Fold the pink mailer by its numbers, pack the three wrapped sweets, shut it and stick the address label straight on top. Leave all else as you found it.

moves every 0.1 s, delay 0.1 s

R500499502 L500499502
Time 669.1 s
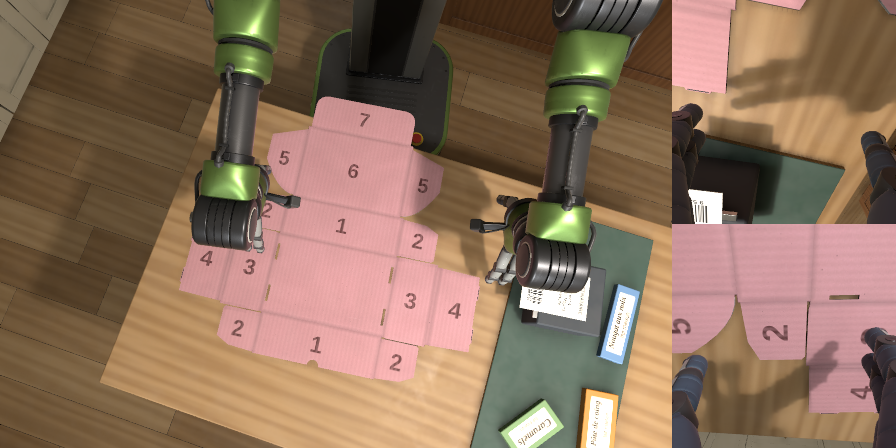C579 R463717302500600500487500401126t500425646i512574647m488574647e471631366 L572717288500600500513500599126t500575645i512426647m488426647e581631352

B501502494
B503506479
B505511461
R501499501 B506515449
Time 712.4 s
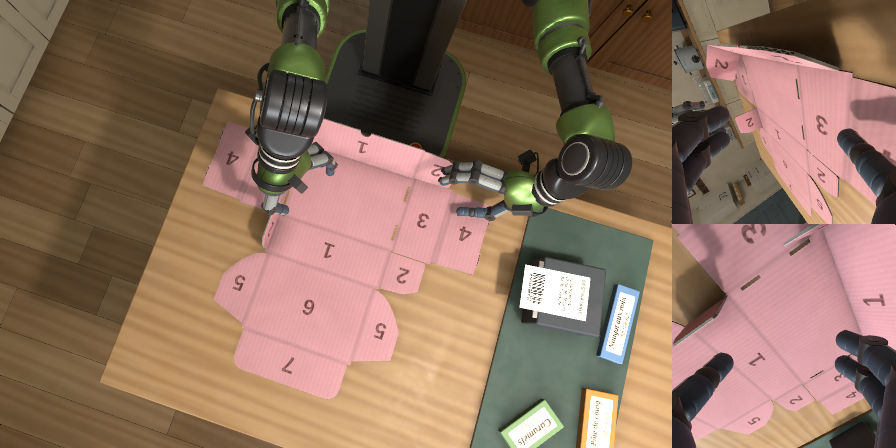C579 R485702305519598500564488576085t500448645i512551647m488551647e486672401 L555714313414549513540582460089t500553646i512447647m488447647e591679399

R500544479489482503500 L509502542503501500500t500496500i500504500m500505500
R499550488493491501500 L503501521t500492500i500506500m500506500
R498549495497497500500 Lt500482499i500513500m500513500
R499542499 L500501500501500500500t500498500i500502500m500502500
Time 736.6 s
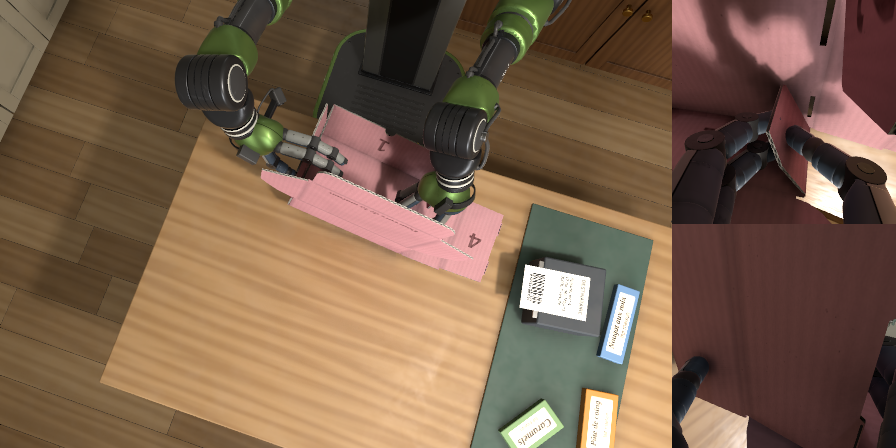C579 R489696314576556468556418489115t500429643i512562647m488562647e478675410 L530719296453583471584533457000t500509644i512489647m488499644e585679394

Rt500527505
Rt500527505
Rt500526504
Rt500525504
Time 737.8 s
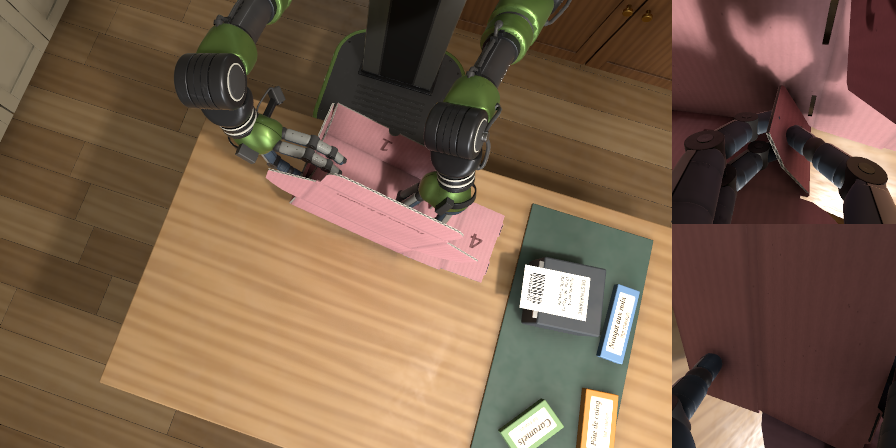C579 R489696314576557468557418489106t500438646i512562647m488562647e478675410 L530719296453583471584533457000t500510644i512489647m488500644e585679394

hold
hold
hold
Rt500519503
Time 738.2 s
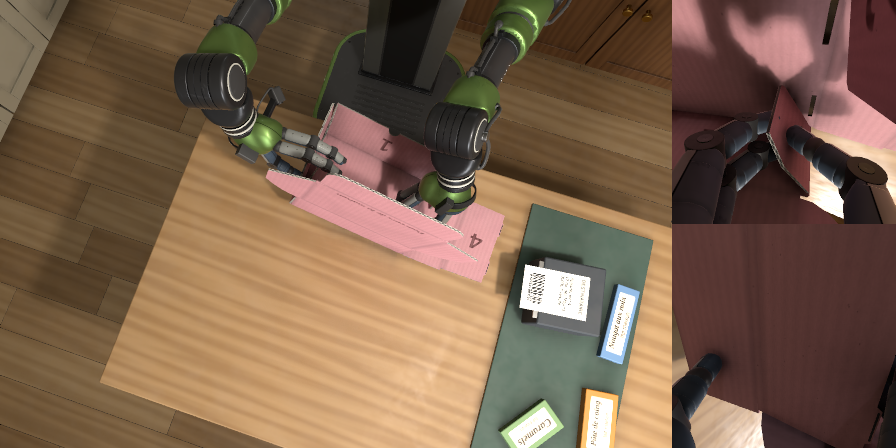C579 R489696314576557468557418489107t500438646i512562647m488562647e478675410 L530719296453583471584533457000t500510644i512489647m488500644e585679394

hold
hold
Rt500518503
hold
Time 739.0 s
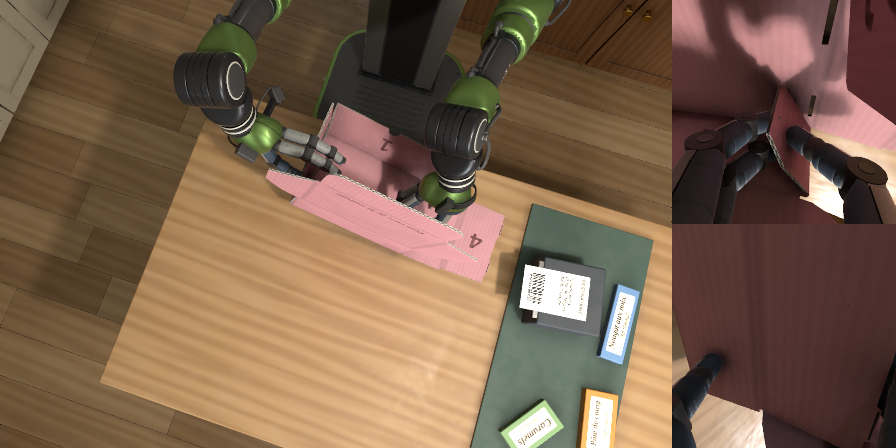C579 R488696314576556466556418488104t500441647i512562647m488562647e478675411 L531719296453583471584533457000t500509644i512489647m488499644e585679394

R477498513498504496500t500511501
R474497514t500504500 Lt500476488m500516492
R471495516499502499500t500498499 Lt500478489i500521490m500519490
R468492519t500494499
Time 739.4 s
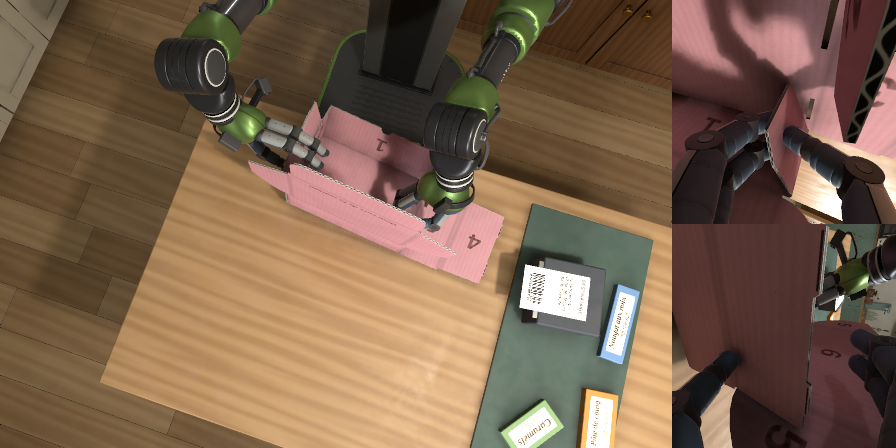C579 R480695318576553462552416487093t500452648i512562647m488562647e476676415 L529720296452583472583533456000t500507643i512490647m488495646e585679394

R466490521t500492499 Lm500522487
R466488523t500491499
R473489519t500492498
R484493512t500493498
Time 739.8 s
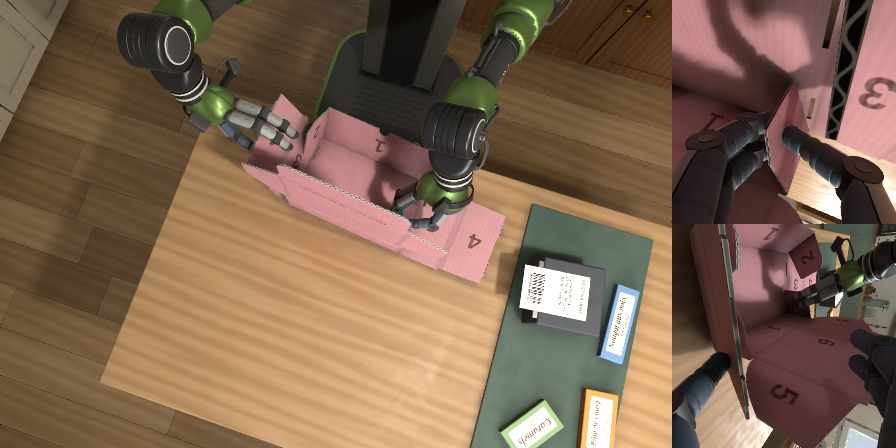C579 R467691326575553461552416487102t500442647i512562647m488562647e474676417 L529720297452583472583533455000t500507643i512490647m488495646e585679394

hold
hold
hold
R512492497499501500500 L500505502
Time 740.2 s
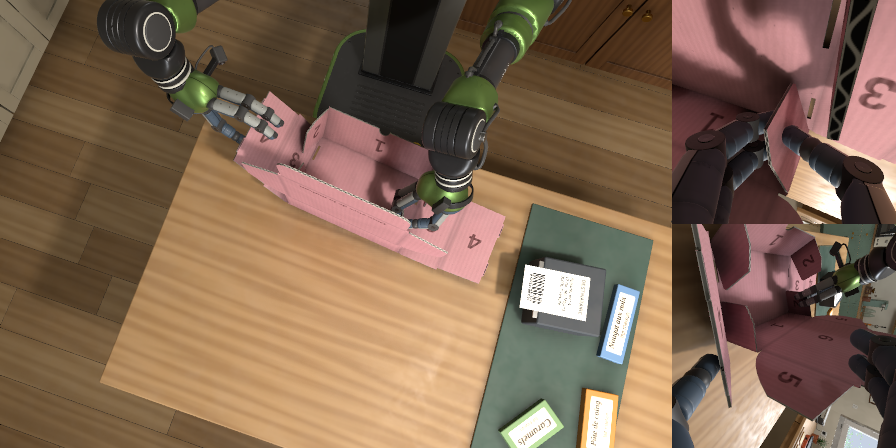C579 R465690328576553461552416487108t500437645i512562647m488562647e473676417 L529720297452583472583533455000t500507643i512490647m488495646e585679394

R523484493499502500500 L501507503t500480489m500523486
R532482489499502500500 L501507503
R535484486499501500500
R534490485
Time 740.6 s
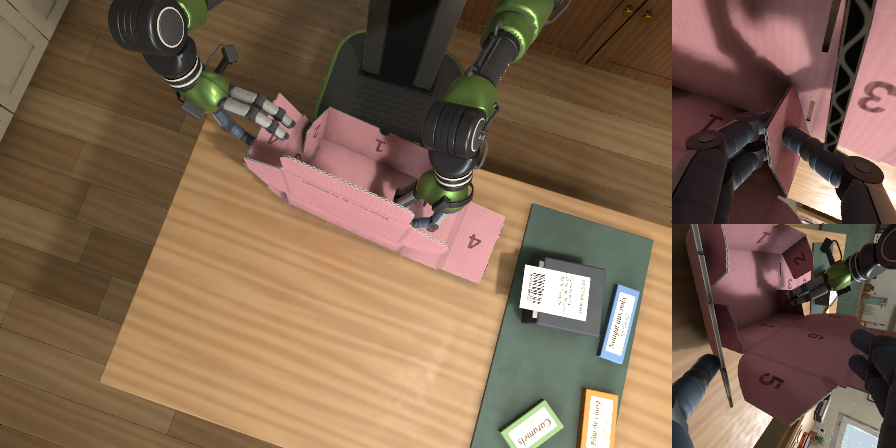C579 R473686325575553459552416487108t500437645i512562647m488562647e475676416 L529721297452583472583533455000t500507643i512490647m488495646e585679395

R532493486500500500500
R530498487501500499500t500500501
R530500487
R529506488501500499500
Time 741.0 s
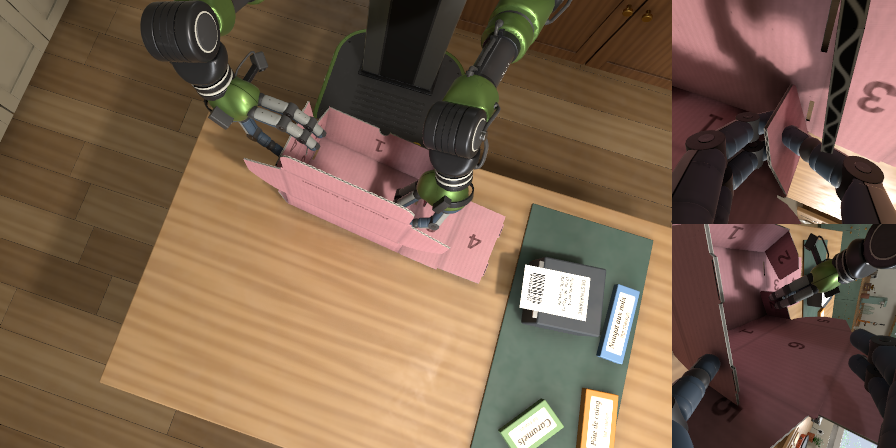C579 R483683320574553459552416487109t500436645i512562647m488562647e477676414 L530721297452583472583533455000t500506643i512490647m488495646e585679395

R527511488 Lt500480491i500520491m500524486
R524517490
R521522491
R516526494
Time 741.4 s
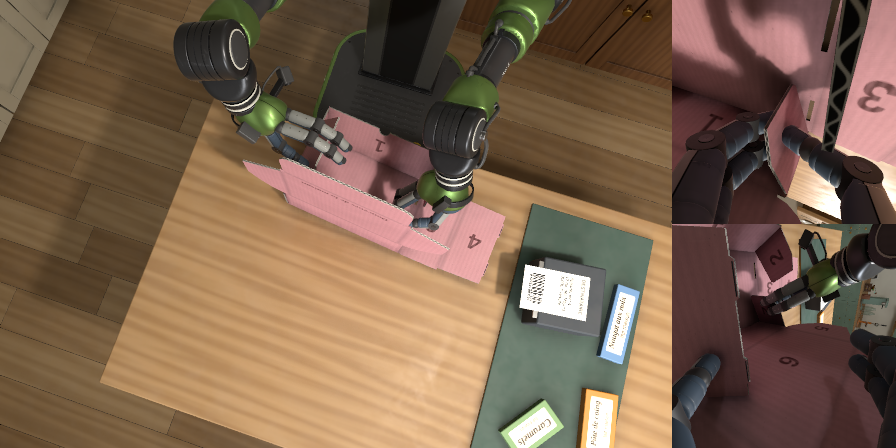C579 R493688315575553460552416486108t500437646i512562647m488562647e480676413 L530721297452583472583533455000t500506644i512489647m488494646e585679395

R511528496 Lt500481490m500525485
R506521498t500499499
R504513499
Rt500495499
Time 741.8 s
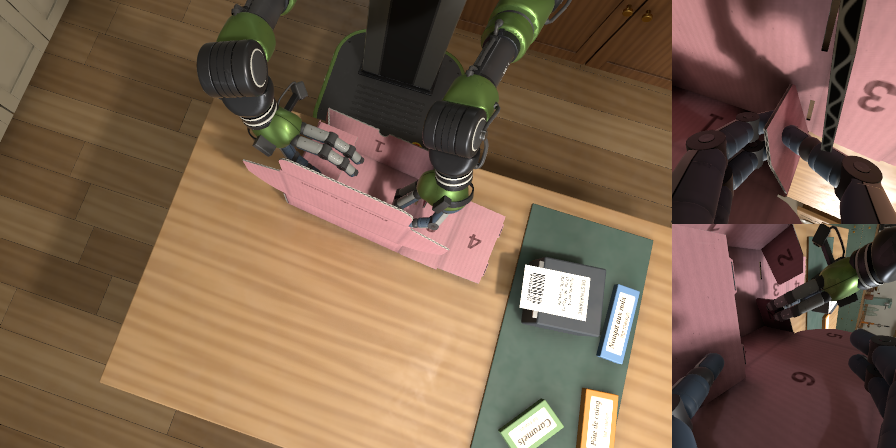C579 R496694314574553459553416486104t500441646i512562647m488562647e481676414 L529720297452583471583533455000t500506644i512489647m488495646e585679394

Rt500492499
Rt500491499
R505505501499498498500t500489498 L500506501502501500500
R506504512497493502500t500488498 L499504500505501499500m500526484
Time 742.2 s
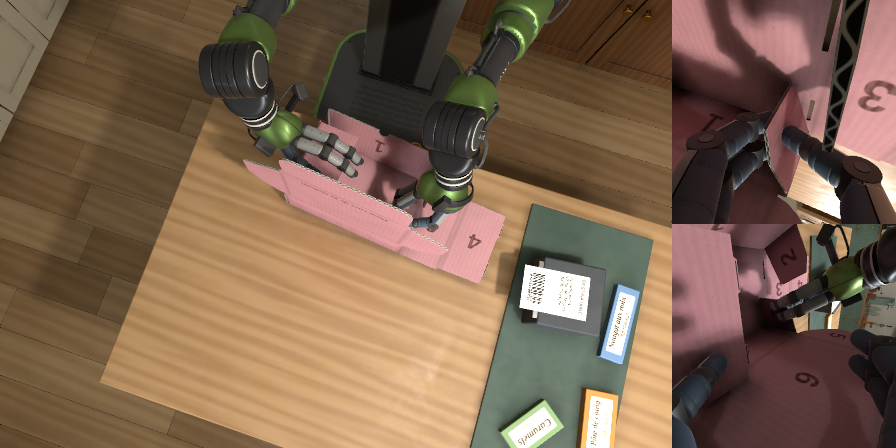C579 R496695314574554460554417486102t500442646i512562647m488562647e481676414 L529720297452583471583533455000t500506644i512489647m488494646e585679394

R507502524494487507500t500488498 L499503499508500497500
R507503532491482511500t500487497 L499502499
R505503534488480513500t500487497
R502506531485478513500t500488497 L499503500
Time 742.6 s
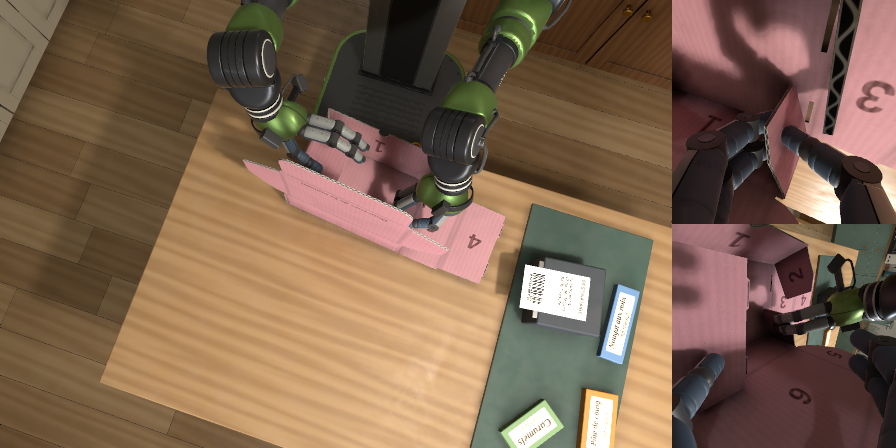C579 R498695321573559467563423502107t500438646i512562647m488562647e483678421 L530720297454586477584533457000t500506644i512490647m488494646e583678391

R500508528484478513500t500490497
R499510525484477514500
R498512524486477515500t500493498
R498513523489476516500t500495498 Lt500482491m500527483
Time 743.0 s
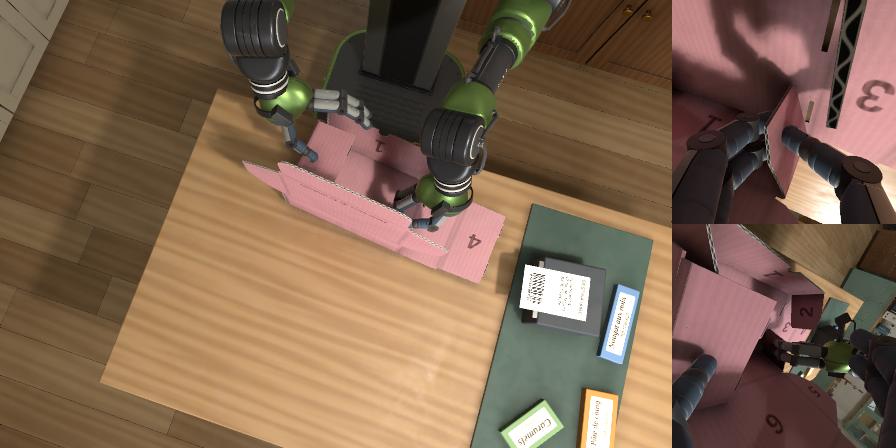C579 R498697331570566474571439536112t500433645i512562647m488562647e485679432 L529720297454586477584533457000t500506644i512490647m488494646e583678391

R497514521490477517500
R498515520490479518500t500498499
R498516518488482519500t500499500
R500518514486489521500t500502501
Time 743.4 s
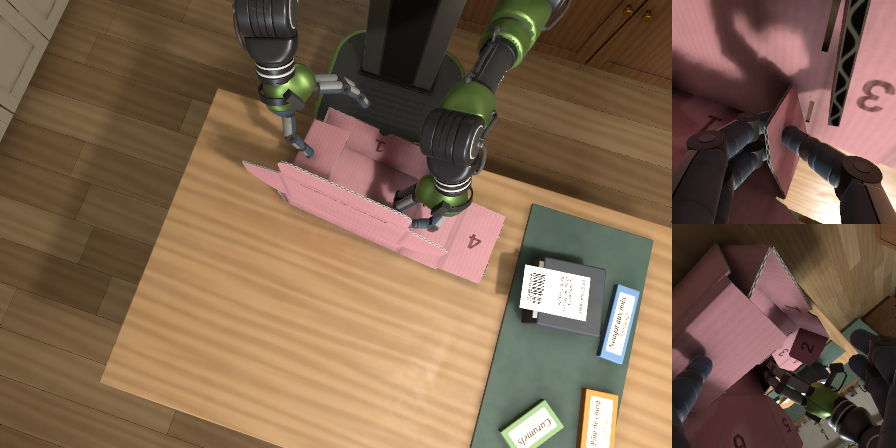C579 R497700337561576480569460560115t500430643i512562647m488562647e486679439 L529720297454586477584533457000t500506644i512489647m488494646e583678391

R500520509484495523500t500504502
R502521506483501523500t500505502
R502521504483505524500t500506502
R503521504484509523500t500506502
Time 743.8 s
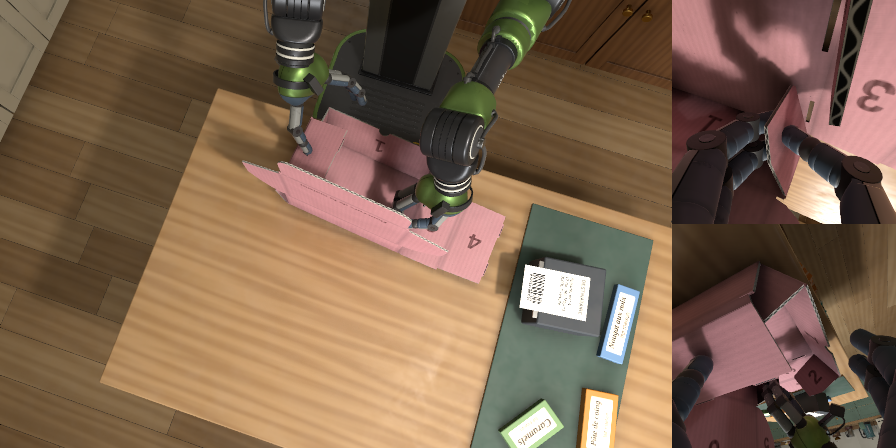C579 R497706340540586469570494571114t500431644i512562647m488562647e485678453 L529720297454586477584533457000t500506644i512489647m488495646e583678391

R503519503485510522500t500506502 Li500519491m500528482
R502513502489507514500t500507502
R501507501494503507500t500509502
Rt500509502
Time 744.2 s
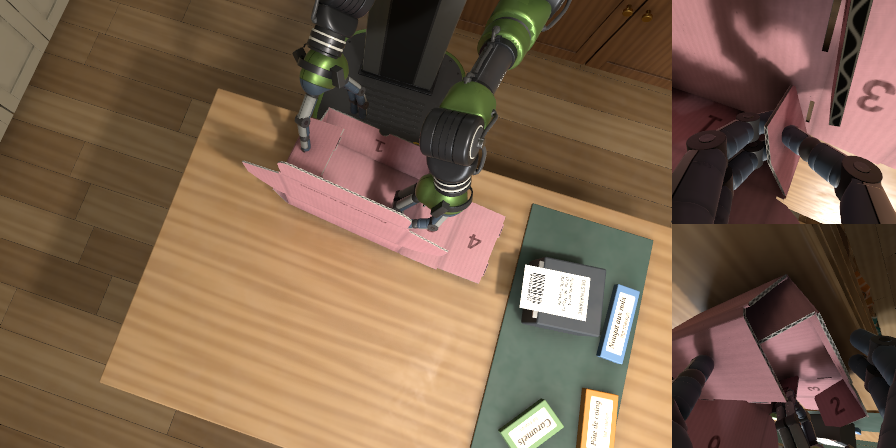C579 R497712340512585449574526562113t500432645i512562647m488562647e478676461 L529720297454586477584533457000t500506644i512489647m488495646e583678391

Rt500509502
hold
Rt500508501
hold
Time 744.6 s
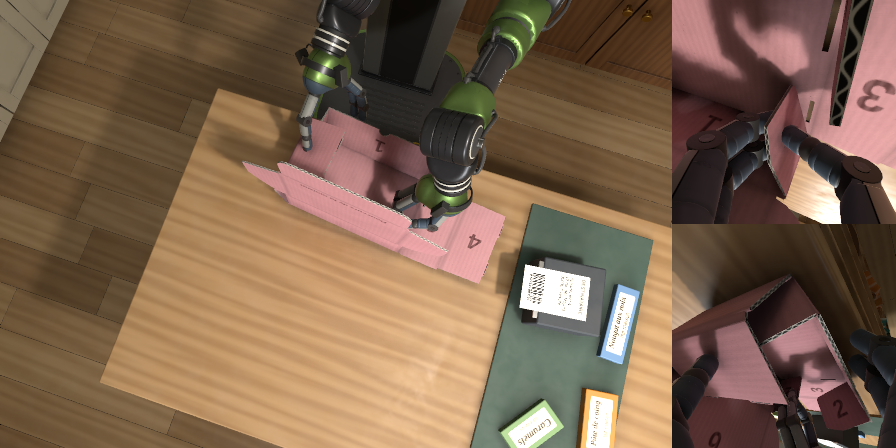C579 R497712340511584447574529561109t500435645i512562647m488562647e477676462 L529720297454586477584533457000t500506644i512489647m488495646e583678391

Rt500508500i500495500m500495500 L499503500502501500500t500485493i500518492m500524485
R499502500502501499500t500513500i500488500m500488500 L499502499504501499500t500488495i500515493m500521487
R498500498t500513500i500488500m500488500 L498501498506500498500t500491497i500513495m500518490
R497499497503500498500t500514501i500488500m500501500 Lt500492498i500511495m500516491
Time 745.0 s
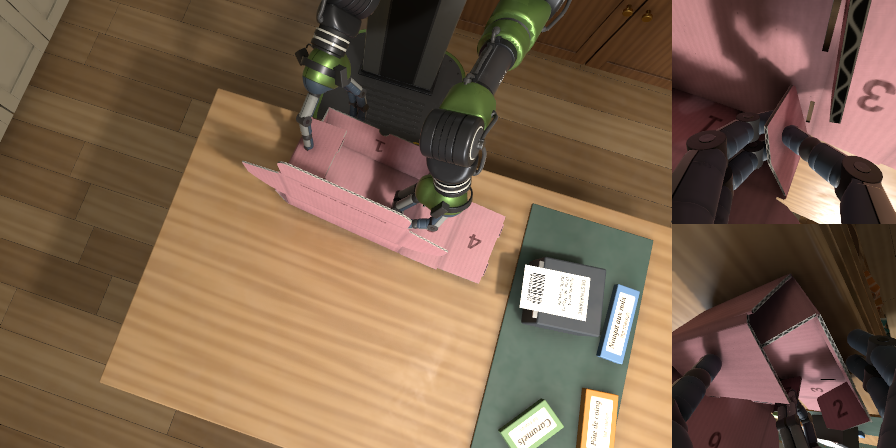C579 R497712340511584447574529561102t500439645i512558647m488559647e477676462 L529720297454586478584534457000t500507644i512489648m488495646e583678390

R496499497503500498500t500514501i500488500 L499502499503500499500t500493498i500510496m500515492
R496499497503500498500t500503501i500499500m500498500 Lt500494498i500509496m500514493
R497499497503500498500t500506501i500499500m500491500 Lm500513493
R497499496t500508500i500497500m500488500 Lt500494498i500508497m500513494
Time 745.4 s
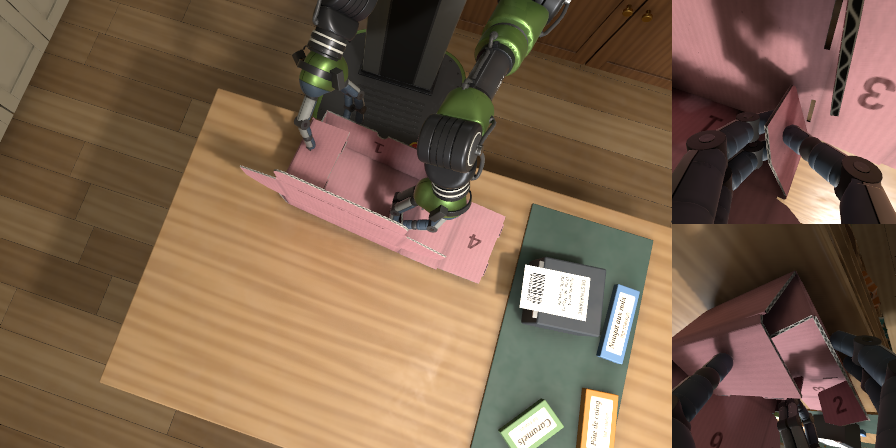C579 R496711338512585449574526562086t500448645i512547647m488556647e479676460 L529720296456588481585534459000t500507645i512489648m488494646e581678388

R497499495502500498500 Lm500512494
R496499495502500498500t500503500i500499500m500496500 Lm500513494
R496499496503500498500t500506500i500496500m500493500 Li500508497
Rt500506500i500495500m500493500
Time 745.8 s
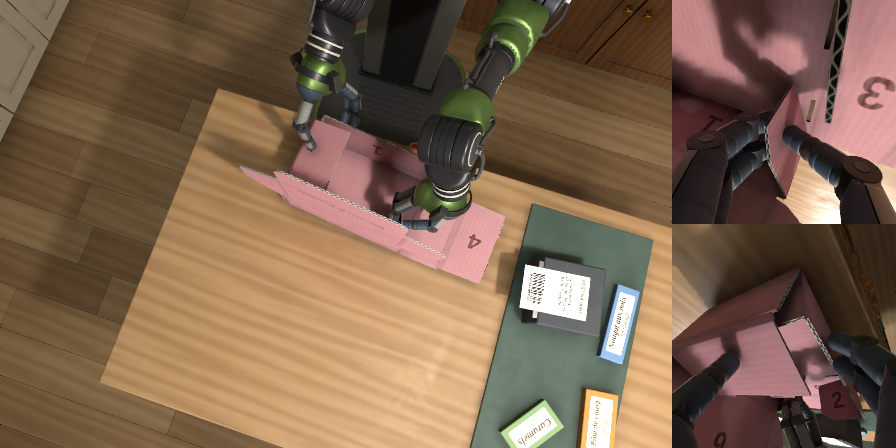C579 R495710337514586451575523562075t500454645i512544647m488549647e480677458 L529720296456588481585534459000t500507644i512489648m488494646e581678387

Rm500493500 Lt500495499
Rt500507500i500495500m500493500
Rt500508500i500494500m500493500
Rt500509500i500494500m500492500
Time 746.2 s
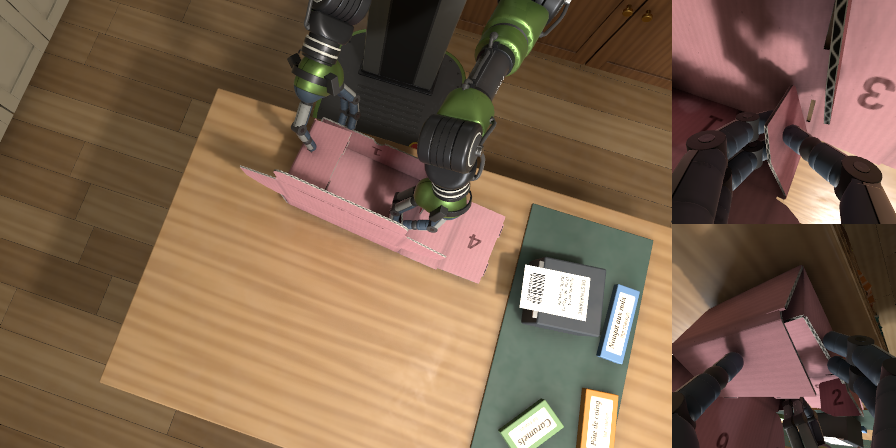C579 R495710336514586452575522563066t500458645i512539647m488543647e481677457 L529720296456588481585534459000t500507645i512489648m488494646e581678387

Rt500507500m500495500
Rm500496500
Rt500503500i500499500m500499500
Rt500501500i500501500
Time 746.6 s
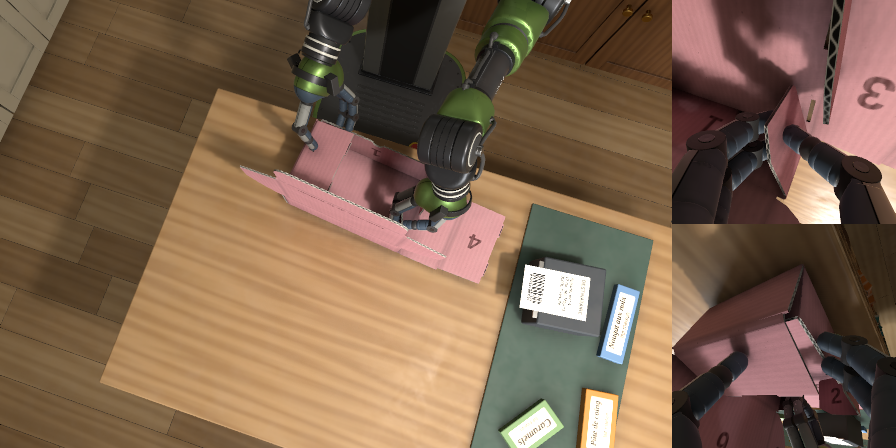C579 R495709336514586452575522563059t500461645i512535647m488539647e481677457 L529720296456588481585534459000t500507645i512489648m488494646e581678387

hold
R498503501499497500500t500500501m500501500
R498504502496490502500i500501500
R497505503493486503500t500499500
R497507503493485503500i500503500
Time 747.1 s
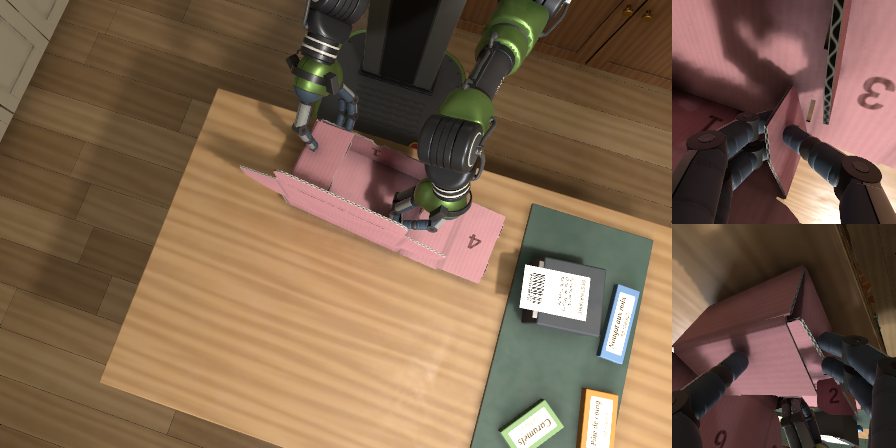C579 R495710336517585450570526567060t500461646i512537647m488539647e481676461 L529720296456588481585534459000t500507645i512489648m488494646e581678387

R498508501495489502500t500501500i500499500m500498500
R500509500m500498500
R503510499
R504510498 Lt500494498i500507498
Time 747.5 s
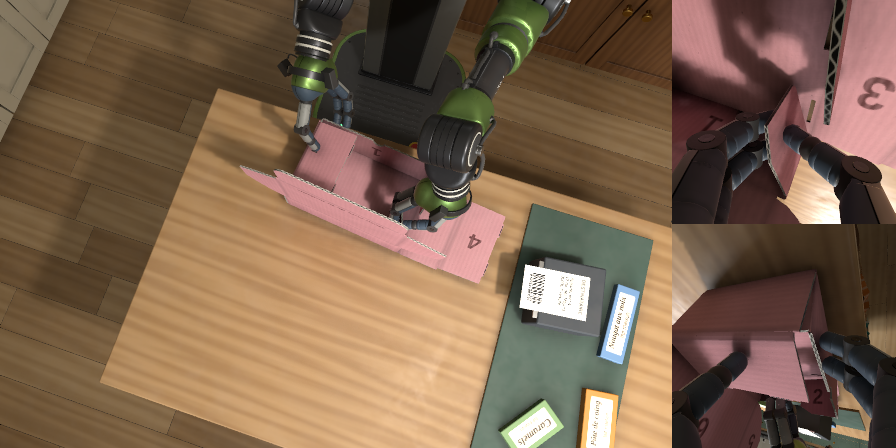C579 R495711337520582447560532573060t500460645i512537647m488539647e481675464 L529720296456588481585534459000t500507645i512489648m488494646e581678387

R505509497503504499500t500499500i500504500m500501500
R506507496506510497500
R505506496508514496500t500502500i500499500m500499500
R504507496508515496500m500499500
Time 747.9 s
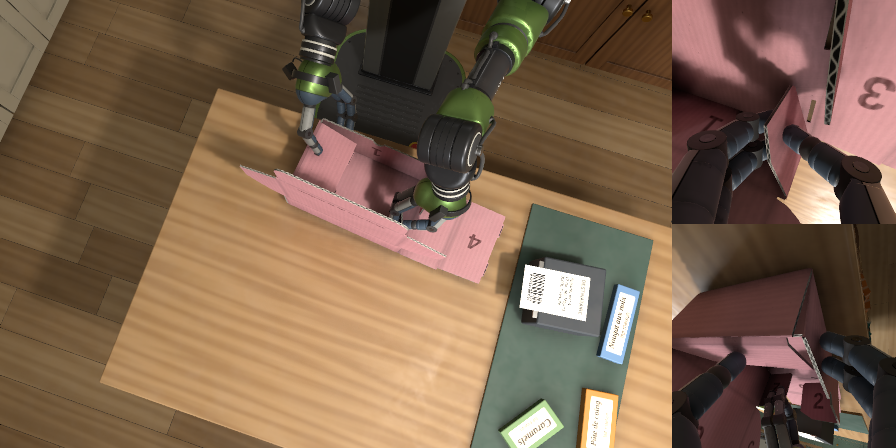C579 R496714336518584448566529570064t500458645i512539647m488540647e480676460 L529720296456588481585534459000t500507645i512488649m488494646e581678387

R503506497507512497500
hold
hold
hold
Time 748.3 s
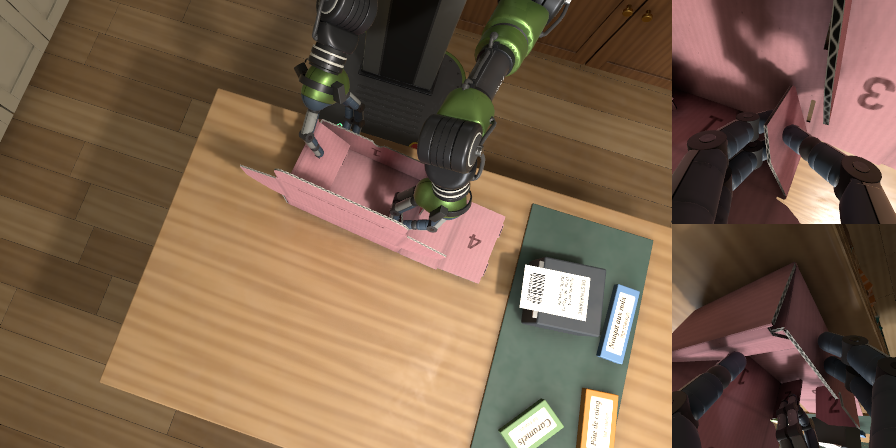C579 R498715335515586451575523563062t500459645i512536647m488541647e480677456 L529720296456588481585534459000t500507645i512488649m488494646e581678387

Lt500495498i500507497m500512494
Lt500498499i500503498m500506497
Lt500501500i500499500m500499500
Lt500502500i500498500m500498500
Lt500503500i500497500m500498500
Lt500504500i500497500m500497500
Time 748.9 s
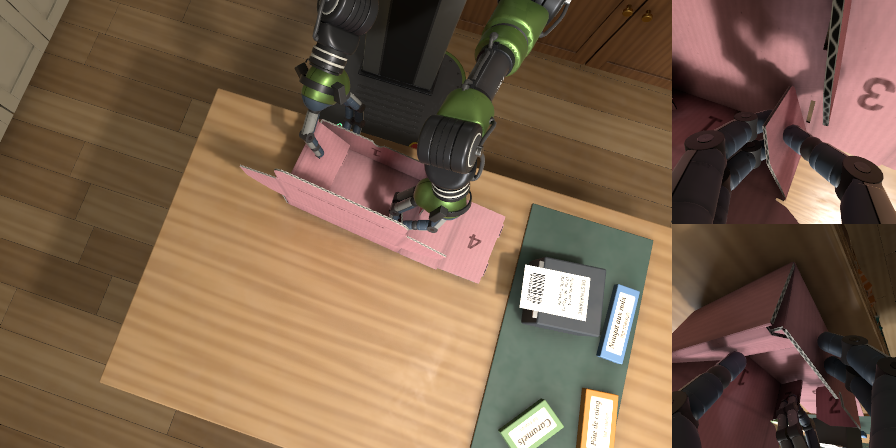C579 R498715335515586452575522563062t500459645i512536647m488541647e480677456 L529720296456588482585534459002t500508645i512487649m488492646e581678387

Lt500509500i500493499m500492500
L500500501t500518500i500487498m500484500
Lt500523500i500481498m500478500
Lt500520501i500483499m500479500
